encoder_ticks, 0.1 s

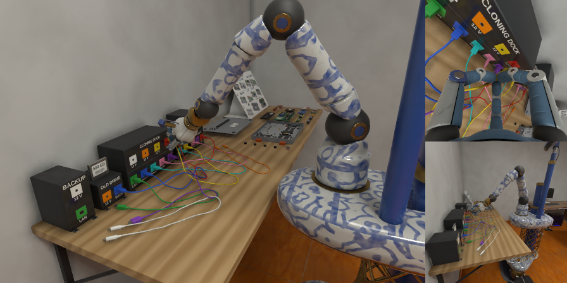R joints -37 29 -29 118 57 -14 31, 628 39 141, 73 -24 -64, 7 -91 42, 6, tips 0 -9 133, 9 6 132, -11 7 133. Torso joints 495. Base. Camera 42 841 494, 43 -83 -34, -89 -45 -4
1629,2381,1718,3392,2696,1889,2401,6,0,-9,133,9,6,132,-11,7,133,495,0,0,2048

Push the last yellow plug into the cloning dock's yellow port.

1688,2367,1734,3365,2645,1981,2358,4,0,-7,132,9,6,132,-10,6,132,495,0,0,2048
